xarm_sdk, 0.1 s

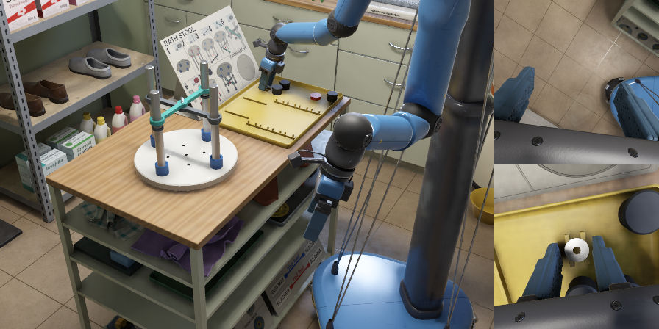R 366 -616 26, 21 -16 -96, -60 -80 0, 37. L 379 450 231, 30 4 -95, -24 -96 -12, 94. Base. Camera 595 1431 1047, -6 -83 -56, -100 8 -1
right.set_servo_cartesian([366.2, -615.9, 25.9, 179.9, -15.5, -36.7])
right.set_gripper_position(337)
left.set_servo_cartesian([379.1, 449.6, 230.6, -172.9, -16.3, -16.3])
left.set_gripper_position(850)
base.move(0.0, 0.0, 0.0)

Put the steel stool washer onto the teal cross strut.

right.set_servo_cartesian([366.3, -616.0, 22.6, 180.0, -15.4, -36.8])
left.set_servo_cartesian([379.1, 449.8, 230.6, -172.9, -16.3, -16.3])
base.move(0.2, 0.0, 0.0)
